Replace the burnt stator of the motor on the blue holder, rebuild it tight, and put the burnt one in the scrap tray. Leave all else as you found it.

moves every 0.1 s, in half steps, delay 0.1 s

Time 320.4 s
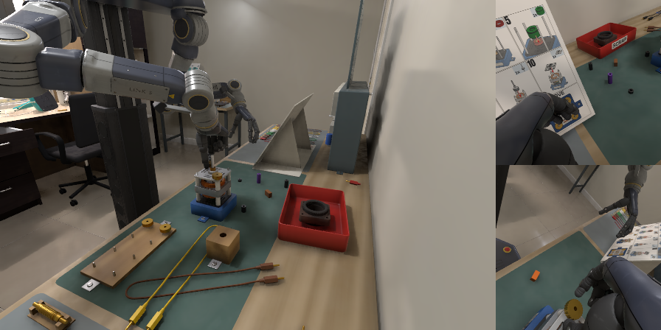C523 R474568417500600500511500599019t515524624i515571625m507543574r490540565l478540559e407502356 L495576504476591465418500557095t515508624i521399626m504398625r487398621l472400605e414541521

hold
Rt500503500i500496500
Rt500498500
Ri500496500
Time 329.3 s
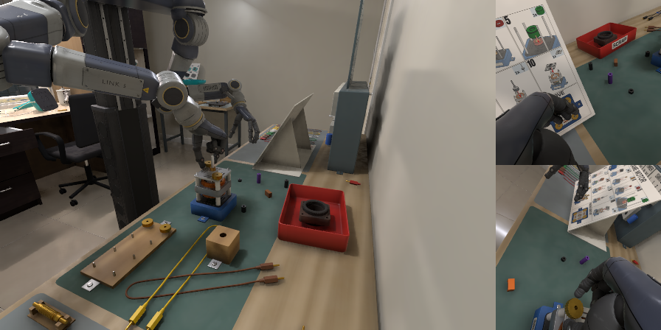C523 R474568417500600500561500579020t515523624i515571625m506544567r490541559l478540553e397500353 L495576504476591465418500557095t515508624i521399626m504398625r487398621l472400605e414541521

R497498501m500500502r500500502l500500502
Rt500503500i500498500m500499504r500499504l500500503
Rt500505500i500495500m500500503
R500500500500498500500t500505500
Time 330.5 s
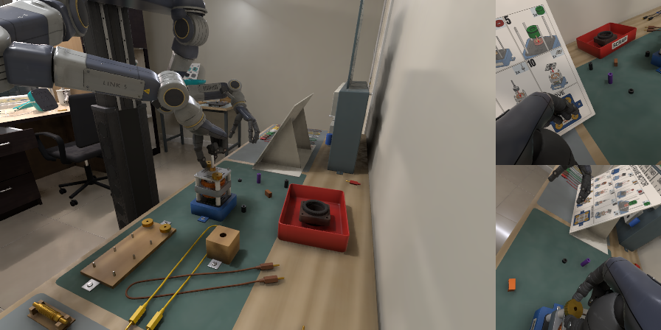C523 R474568417500600500563500578009t515529624i516562625m506544572r490540564l479539558e397500353 L495576505476591465418500557095t515508624i521399626m504398625r487398621l472400605e414541521

R496500501499564502500i504477490m500500497r500500497l501501498
R497500501498568499500m500500497r500500497l500500498
R498500499498570499500t509524492m500500497r500500497l500500498
R499498497498570499500t511524492i504477491m500500497r500500497l500500498
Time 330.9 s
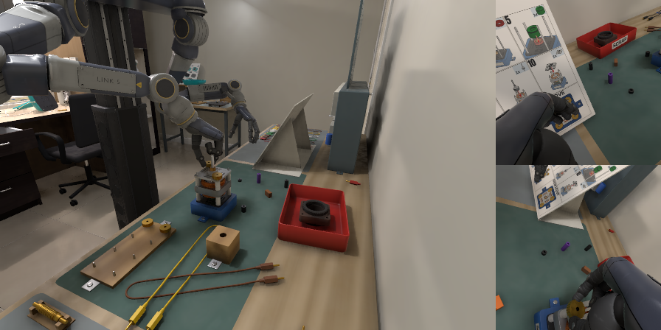C523 R474568417499600500591501541008t508530623i515561625m507544569r490540561l479540555e392506355 L495576505476590465418500557095t515508624i521399626m504398625r487398621l472400605e414541521

R499498496500548500500
R497498495500520500500t512524492m500500497r500501498l500501498
hold
R496498499498502499500m500500497r500501498l500501498
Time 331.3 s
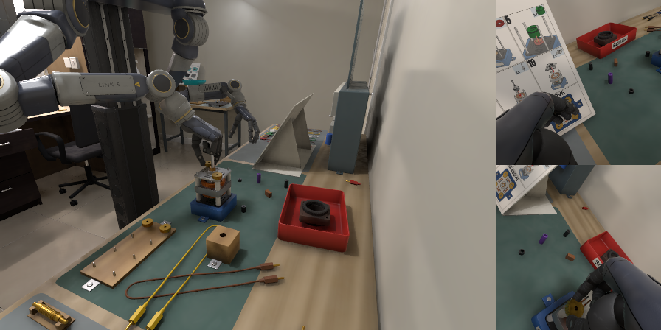C523 R474568417500600501599500514008t513530624i515562625m507544565r490540558l479540553e388518362 L495576505476590465418500557095t515508624i521399626m504398625r487398621l472400605e414541521

hold
hold
R497500501500498500500t504520493i504480492m500501499r499501500
Rt501509498i501491498m500501500
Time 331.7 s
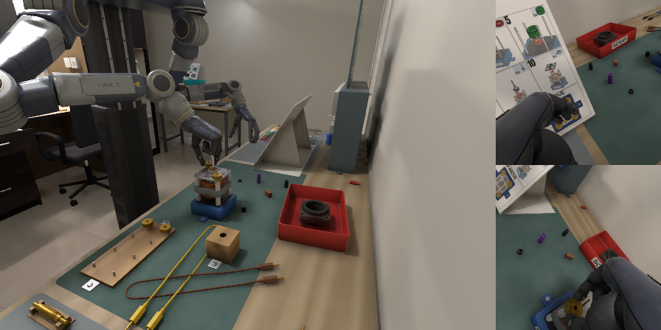C523 R474568417500600500599500513008t515530624i515562625m507544563r491541557l478541551e388519362 L495576504476590465418500557095t515508624i521399626m504398625r487398621l472400605e414541521

Rt500499500i499500500m500500501r500500501
R497496503t500498500i499502500r501499500
R497480501t501497500i500502500
R493464496500502500500t500496500i500503500
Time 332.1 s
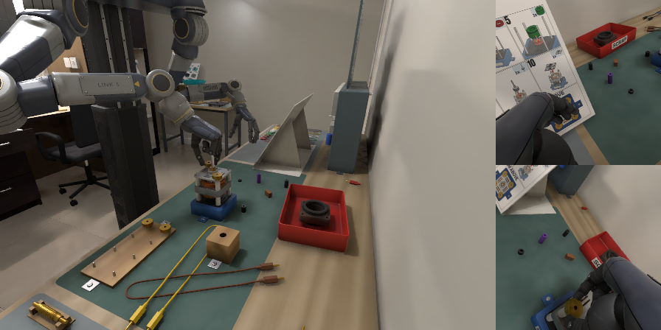C523 R474567417500600500599500514012t515528624i515565626m507545564r491541557l478541551e388519362 L495576504476591465418500557095t515508624i521399626m504398625r487398621l472400605e414541521

R469468473500506500500t500494500i500506499m500500502r499500503l500499501
R441484449500510500500t500496500m500501504r499499504l500498505
R428494437500514500500i500503500m499500506l500499504
R427500434500514500500m499500506r500500505
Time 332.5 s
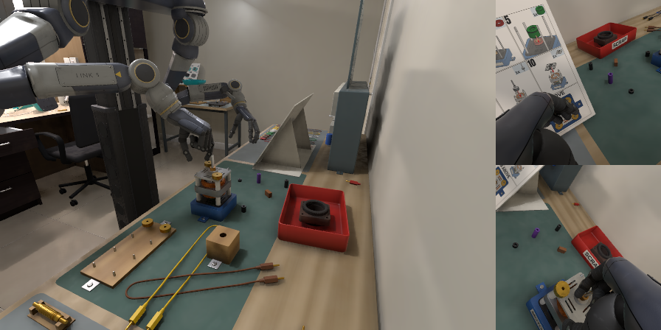C523 R466562409500600500600500508020t515523624i515571625m507545567r490540560l478539554e379515360 L495576504476590465418500557095t515508624i521399626m504398625r487398621l472400605e414541521

R430516435500514500500m500499505l501500502e397458513
R435534441499514502500m500500502r500501503
R441552447499514502500m500500502r500500502l500500502
R446562451500514500500m500500502r500500502l500500502
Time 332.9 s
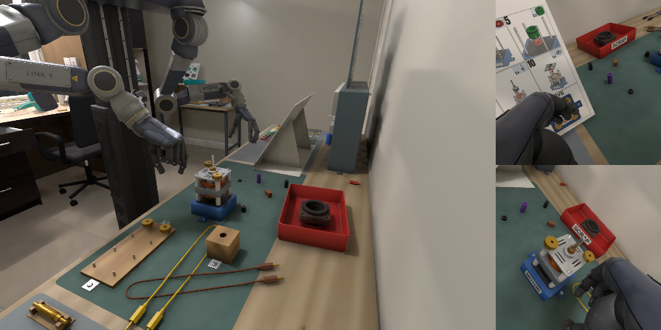C523 R451567395500600500600500497020t515523624i515571626m506544572r490540564l479539557e356507363 L495576504476591465418500557095t515508624i521399626m504398625r487398621l472400605e414541521

R450568452500516500500
R452570455500516500500l500500502
R462572467500510500500
R475572479
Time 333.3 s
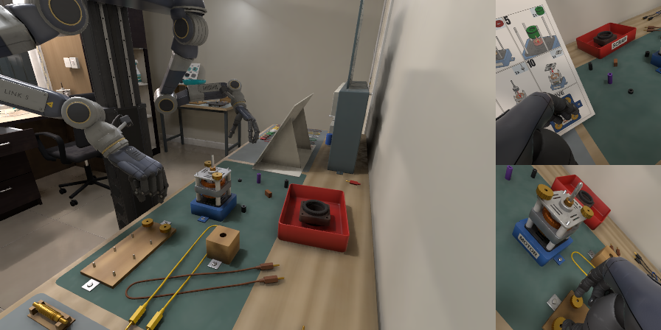C523 R441582385500600500599500486020t515523624i515571626m506544574r490540566l478539559e343507371 L495576504476591465418500557095t515508624i521399626m504398625r487398621l472400605e414541521

R489562490499502502500
R497548497
R499526502
hold
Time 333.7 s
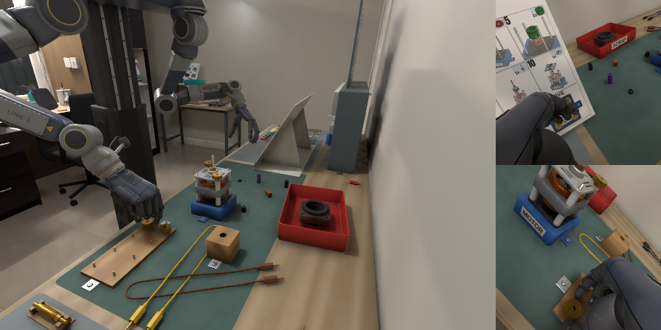C523 R438595383499600500599501485020t515523624i515571626m506544574r490540566l478540560e342511375 L495576504476591465418500557095t515508624i521399626m504398625r487398621l472400605e414541521

hold
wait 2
R500498500
R501498498
hold
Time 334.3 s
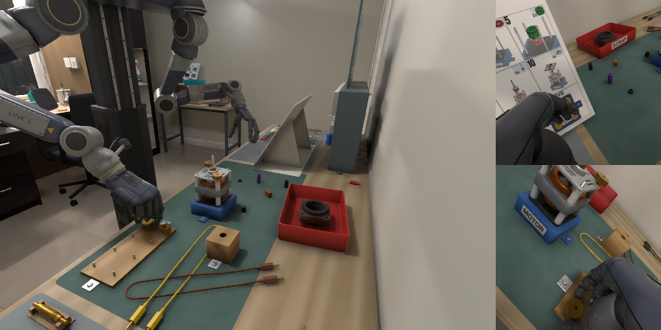C523 R438595383500600500599500485020t515523624i515571626m506544574r490540566l478540560e342512375 L495576504476591465418500557095t515508624i521399626m504398625r487398621l472400605e414541521

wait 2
R499500502t500505500i500494500
hold
Ri500494500
R499500502t499504500i500493500
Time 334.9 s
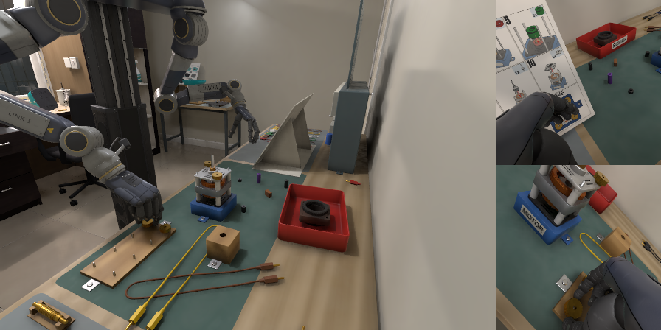C523 R439595382500600500599500485014t515526624i515567626m506544574r490540566l478540560e342512375 L495576504476591465418500557095t515508624i521399626m504398625r487398621l472400605e414541521

Rt500504500i500498499
Rt500502499i500495498
Rt501508498i501490497m500500498r500500498l501500498
Rt501513496i502485496m500500497r500500497
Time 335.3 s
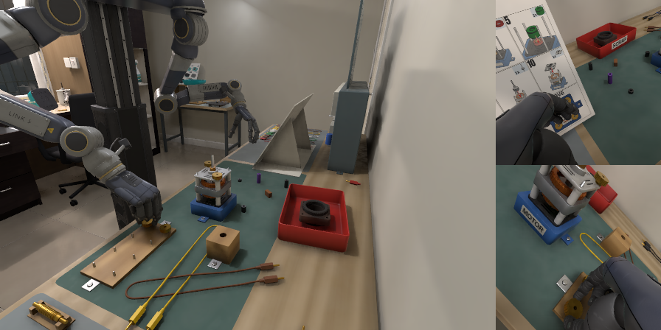C523 R439595382500600500599500485012t515528625i515565625m506544574r490540566l478540560e342512375 L495576504476591465418500557095t515508624i521399626m504398625r487398621l472400605e414541521

Rt501514496m500500497r500500497l501500497
R497494501i502485495m500500497r500500497
R497466501m500500497r500500497l501500498
R501434503m500500497r500500497l500500498
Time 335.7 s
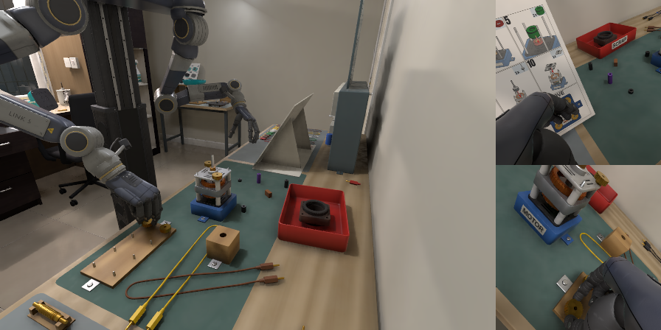C523 R439595382500600500599500485010t515529624i515563626m507544571r490540563l479540557e342512375 L495576504476591465418500557095t515508624i521399626m504398625r487398621l472400605e414541521

R513414511500502500500m500500497r500500497l500500498
R530406518500506500500
R546408527500510500500t502514496i502486496m500500497r500501497l500501498
R558416534500512500500
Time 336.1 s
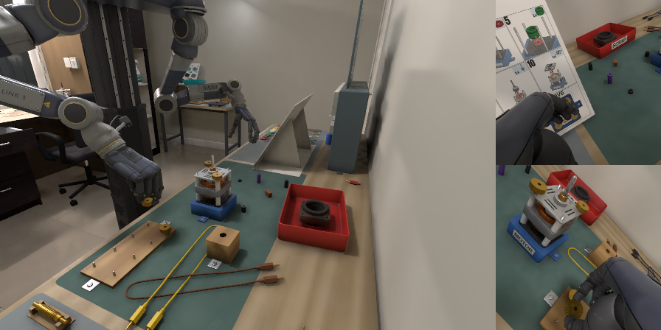C523 R442578384500600500599500483010t515528624i515563625m507544567r490540559l479540554e342507372 L494576504476591465418500557095t515508624i521399626m504398625r487398621l472400605e414541521

R568422537500514500500m500500497l500501498
R571426540500514500500
R576438544498512499500m500501498r499501499l500501499e624552479
R582450545498512499500e640542484
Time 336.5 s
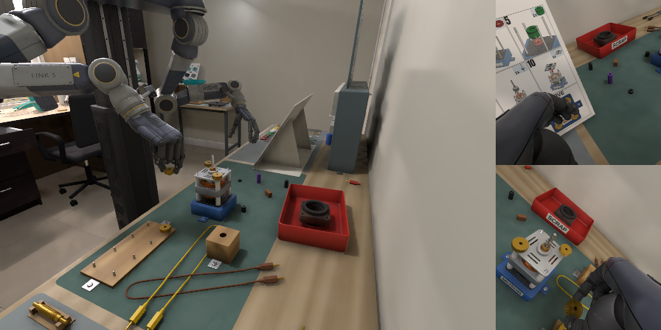C523 R456560392500600500596500473010t515529624i515563626m507545564r490541557l478541552e358518368 L495576504476591465418500557095t515508624i521399626m504398625r487398621l472400605e414541521

R587468549500514500500e649534495
R590484554500514500500r500502499l500500499e647524508
R593494555498514499500e639514520
R588504554498512499500e622504527
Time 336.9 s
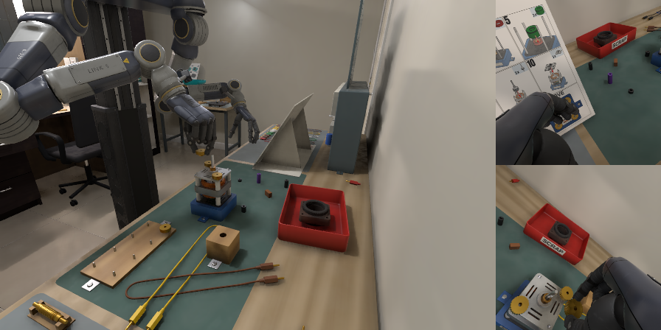C523 R475553402500600500593500464010t515529624i515563626m507546563r490542556l478542551e389525367 L495576504476591465418500557095t515508624i521399626m504398625r487398621l472400605e414541521

R559528538500508500500e568506524
R527544519e516514516
R506532508e495512509
R497512501e493504502
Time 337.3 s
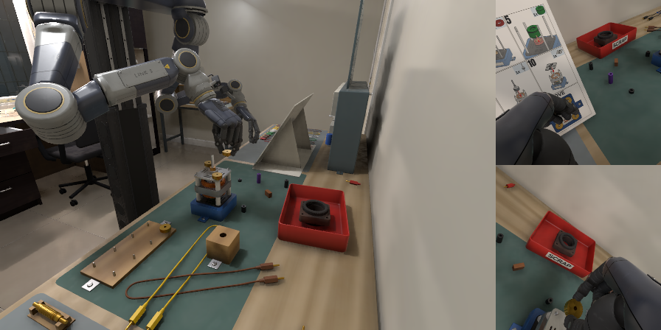C523 R489558410499600500590501457010t515529624i515563626m507546563r490543556l478542551e406527372 L495576505476590465418500557095t515508624i521399626m504398625r487398621l472400605e414541521

Re496500499
hold
R497500501
R500514500
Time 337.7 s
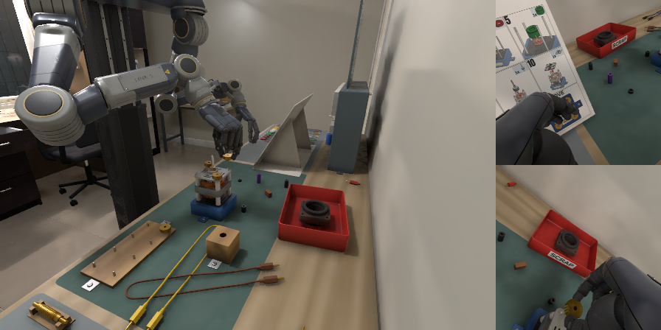C523 R488560410499600500591500458010t515529624i515563626m507546563r490543556l478542551e405528373 L495576504476591465418500557095t515508624i521399626m504398625r487398621l472400605e414541521

R500528500
R498528499
R498520499
R497514501
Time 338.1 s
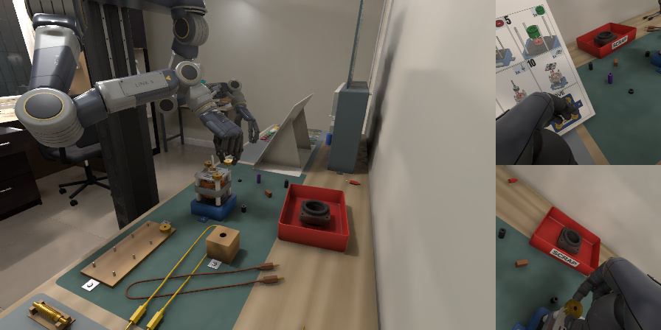C523 R489565410499600500591501458010t515529624i515563626m507546563r490543556l478542551e404529374 L495576505476591465418500557095t515508624i521399626m504398625r487398621l472400605e414541521

R497512501501504498500
R497506501501530498500e519510519
R498500499498560499500t503514496
R500500500497572501500
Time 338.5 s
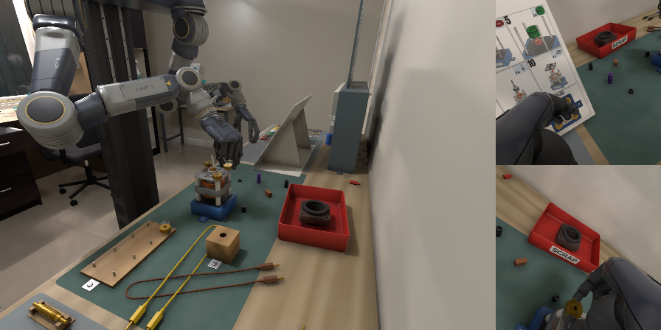C523 R489567410500600500586500450010t514529624i515562625m507546563r490543556l478542551e404531376 L495576504476591465418500557095t515508624i521399626m504398625r487398621l472400605e414541521

R499500502500574500500
R499500502500574500500e559504546
R497500501500568500500
R497500501500542500500
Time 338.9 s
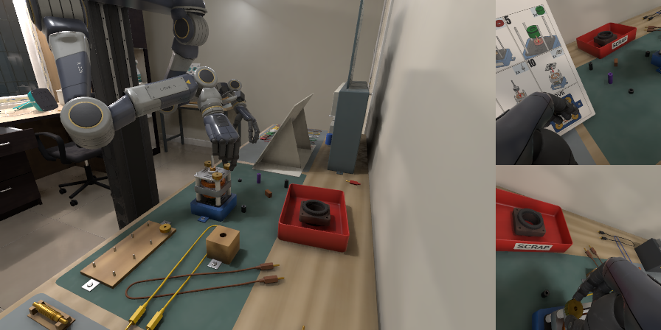C523 R489567410500600500547500412010t514529624i515562625m507545563r490543556l478542551e416534387 L495576505476591465418500557095t515508624i521399626m504398625r487398621l472400605e414541521

R499500502500516500500
hold
hold
Rt504510498i502490497
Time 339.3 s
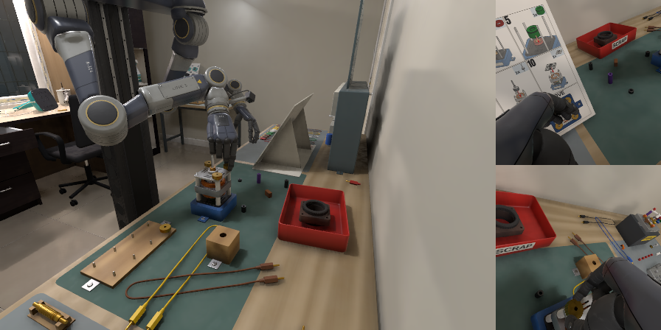C523 R489567410500600500529500404010t514529624i515562626m507545563r490543556l478542551e420534390 L495576504476591465418500557095t515508624i521399626m504398625r487398621l472400605e414541521

R498500499t501504499i500497499
R501498492t500499500i500501500
R506498483t500498500i500502500
R518498478t500498500i500504500
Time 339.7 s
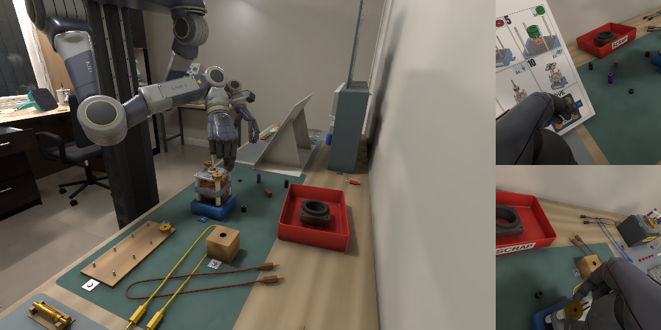C523 R489567409500600500529500404014t514525624i515563625m507546563r490543556l478542551e420534390 L495576505476590465418500557095t515508624i521399626m504398625r487398621l472400605e414541521

R530498480t501500499i500505500
R528498473t502498499i499510500m500498504r500498504l501499504
R514498463t503500499i500508500m500498507l500499503
R494498460m500498507r500498507l501498505e485496481
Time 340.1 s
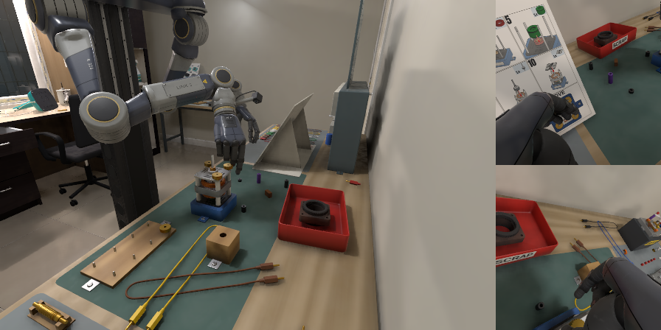C523 R494567405500600500529500404028t515515624i515571626m507544565r490542558l478541553e422532389 L495576505476590465418500557095t515508624i521399626m504398625r487398621l472400605e414541521

R477498467t499504500m499500506r500500504l500499503
R463498484m499500505r500500504
R458500501t491504500r500500502l500500502
R464500522t489498500r500500502
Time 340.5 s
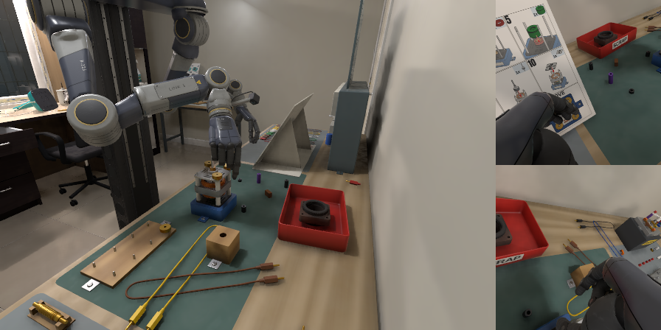C523 R490567400501600500528500404021t522523624i515574625m506543573r490541564l478540556e417533386 L495576504476590465418500557095t515508624i521399626m504398625r487398621l472400605e414541521

R478502537t490493501r500500502l501500502
R499500542t494489501
R521500534t499488501r500499501l501500501
R533500515t502493501l500500501
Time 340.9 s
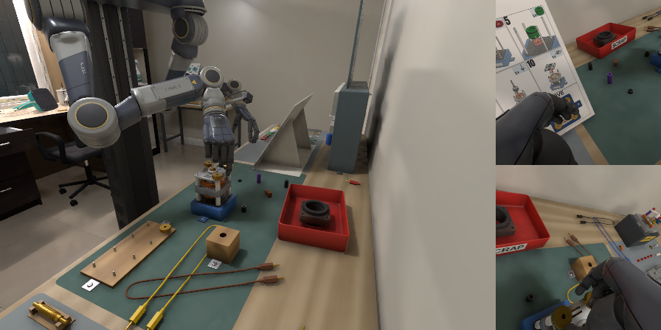C523 R488567406500600500529500404026t509518624i515575625m506543574r490541566l479539559e416535388 L494576504476591465418500557095t515508624i521399626m504398625r487398621l472400605e414541521

R535500497t503496501
R524498478t504499500e516486490
R510498468t503503500
R490498465t502505500
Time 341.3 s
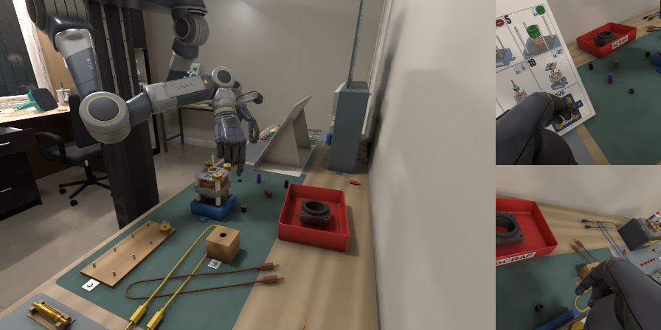C523 R494567405500600500529500404033t514511625i515575625m506543574r490540566l478539559e422532389 L495576505476590465418500557095t515508624i521399626m504398625r487398621l472400605e414541521

R476498471t500507500
R463500484t496508499
R456500498t490508499
R461500517t485506499
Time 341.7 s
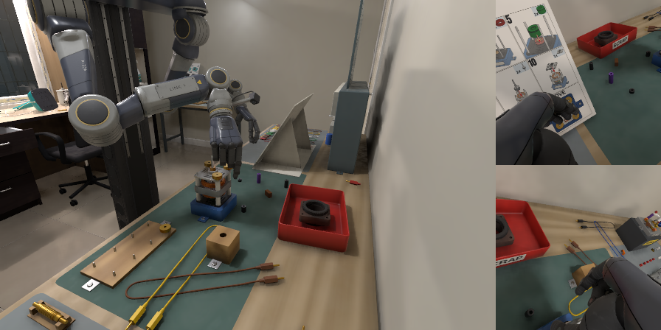C523 R490567400501600500528500404021t530523623i515575625m506543574r490540566l478539559e416534387 L495576505476590465418500557095t515508624i521399626m504398625r487398621l472400605e414541521

R471502533t482497501
R493502542t486490501
R514500540t491484502e530490510
R532500523t497484502
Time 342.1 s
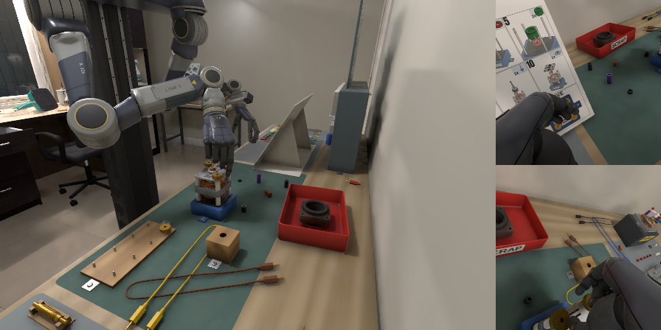C523 R487567405500600500529500404017t507527622i515575625m506543574r490540566l478539559e416535389 L494576504476591465418500557095t515508624i521399626m504398625r487398621l472400605e414541521

R539502502t504488502
R530502480t508494501
R512500468t510501501
R491498463t507505500
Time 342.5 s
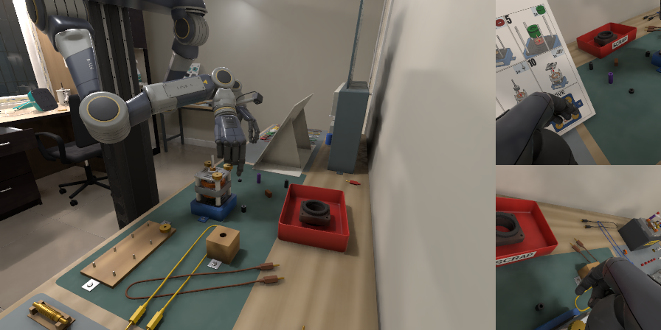C523 R494568405500600500529500404037t510507624i515575625m506543574r490540566l478539559e422532389 L495576505476590465418500557095t515508624i521399626m504398625r487398621l472400605e414541521

R475498467t504510500
R464498482t499513500
R458500499t492513499
R462500515t487513499e484508499
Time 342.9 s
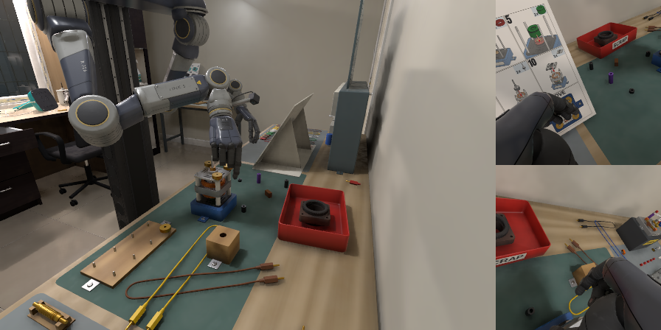C523 R491567401501600500529500404033t531511624i515575625m506543574r490540566l478539559e417534387 L495576505476590465418500557095t515508624i521399626m504398625r487398621l472400605e414541521

R471500526t482511500
R486502529t476506500
R502502528t473501500
R514504515t473496500
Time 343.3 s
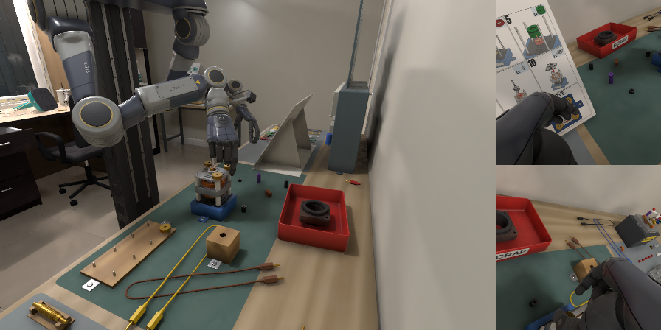C523 R490567406502600500528499404017t529527623i515575625m506543574r490540566l478539559e418534388 L495576505476590465418500557095t515508624i521399626m504398625r487398621l472400605e414541521

R520504498t477493500
R516502478t480495498
R505502466t485496498
R488502460
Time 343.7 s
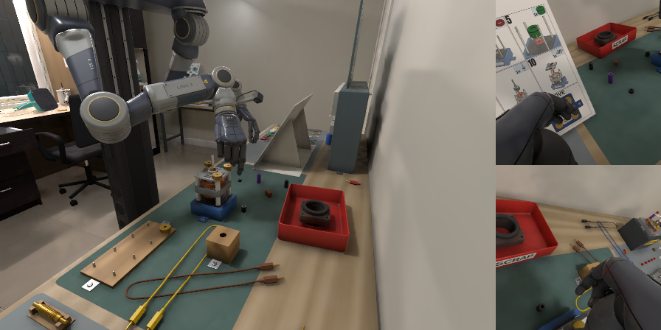C523 R495567405501600500529500404032t511512624i515575625m506543574r490540566l478539559e422532389 L495576505476590465418500557095t515508624i521399626m504398625r487398621l472400605e414541521

R472504464t489506498
R456504480t487508498
R449504494t483512498e467512491
R453506510t477512498
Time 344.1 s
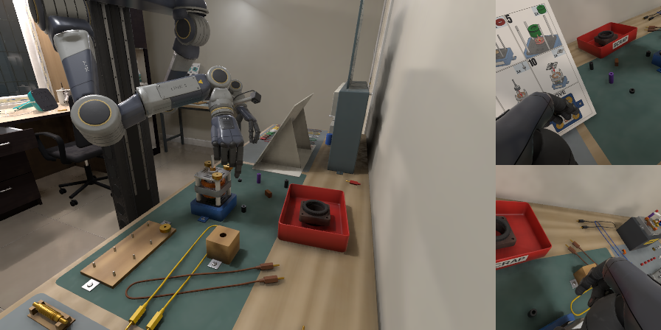C523 R492567401502600501528500404033t526511624i515575625m506543574r490540566l478539559e418534387 L495576505476590465418500557095t515508624i521399626m504398625r487398621l472400605e414541521

R463506524t474510498
R478508529t469507498
R496508526t468503498
R511510512t469501497
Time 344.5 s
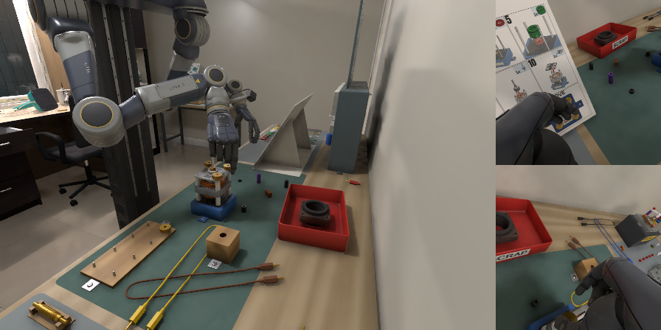C523 R490566407502600501528500404024t521520624i515575625m506543574r490540566l478539559e418534389 L495576505476590465418500557095t515508624i521399626m504398625r487398621l472400605e413541521

R524510491t480504496
R525502474t493504498
R521500469t503505500
R516500488t512509503
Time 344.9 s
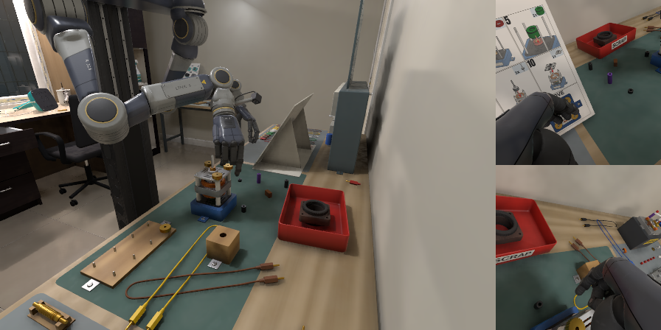C523 R493568405499600500529500404031t488513619i515575625m506543574r490540566l478539559e421533390 L494576505476590465418500557095t515508624i521399626m504398625r487398621l472400605e414541521

R514498515t520511504
R494500532t525512505e508500509
R472504535t528509504e489510507
R467508525t525507503
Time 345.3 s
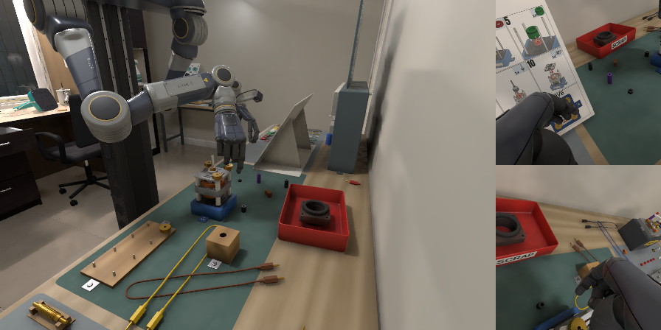C523 R493566408500600500529500404021t498523621i515575625m506543574r490540566l478539559e423532390 L494576504476591465418500557095t515508624i521399626m504398625r487398621l472400605e414541521

R472508514t520499502
Rt517493503
R494510506t513489503
Rt504491501
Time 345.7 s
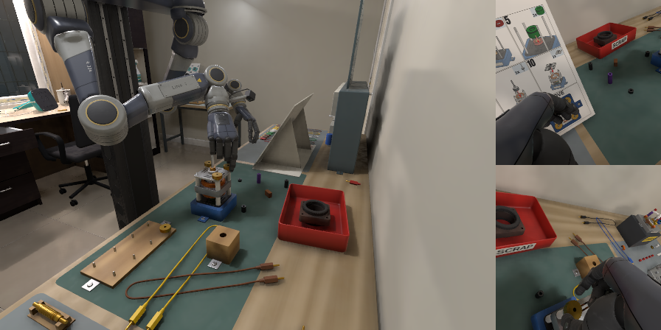C523 R489567410500600500529500404018t522525624i515575625m506543574r490540566l478539559e420534390 L495576504476591465418500557095t515508624i521399626m504398625r487398621l472400605e414541521

Rt494495500
R496498501t491498500
Rt492499500
Rt496500500
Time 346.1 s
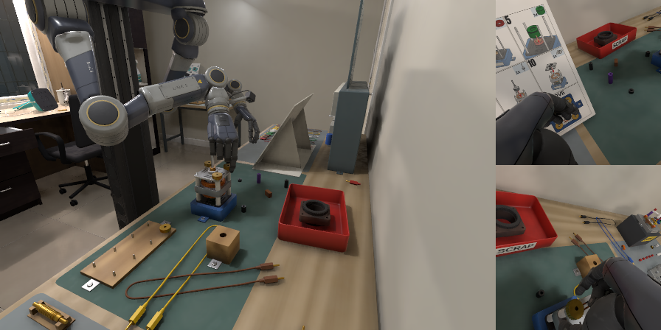C523 R489567411500600500529500404025t518519624i515575625m506543574r490540566l478539559e420534391 L495576505476590465418500557095t515508624i521399626m504398625r487398621l472400605e414541521

hold
R496500499
hold
hold
hold
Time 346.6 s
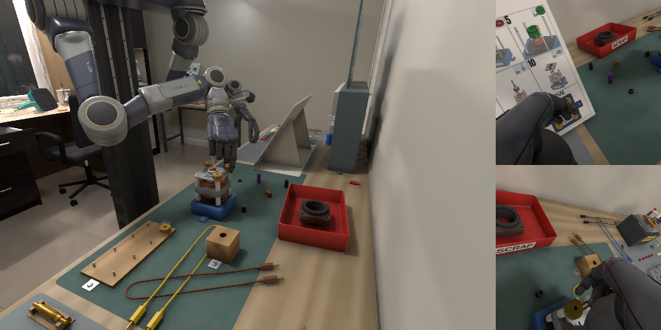C523 R489567410500600500529500404025t515519624i515575625m506543574r490540566l478539559e420534391 L495576505476590465418500557095t515508624i521399626m504398625r487398621l472400605e414541521

R499498489
R504498480
R517498480
R528500486
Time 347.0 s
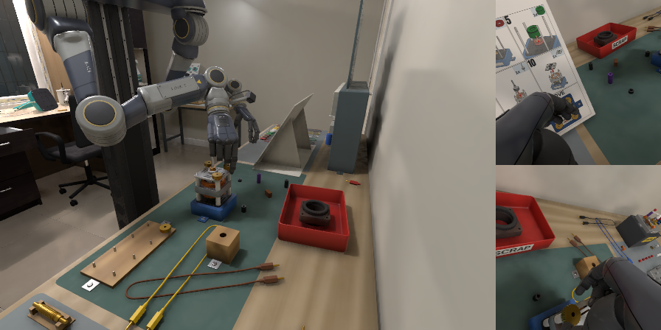C523 R490567408500600500529500404026t515518625i515575625m506543574r490540566l478539559e419534390 L495576505476590465418500557095t515508624i521399626m504398625r487398621l472400605e414541521

R524500476
R515500467t502506500
R493498462t501508499
R475498467t498509499e475504481
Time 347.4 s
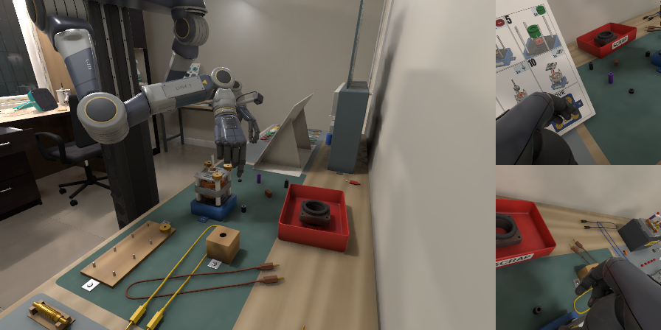C523 R494567403500600500529500404029t518515625i515575625m506543574r490540566l478539559e421532389 L495576505476590465418500557095t515508624i521399626m504398625r487398621l472400605e414541521

R461500483t495507499
R459500504t493502500
R469498524t497498500
R485500533t499496500
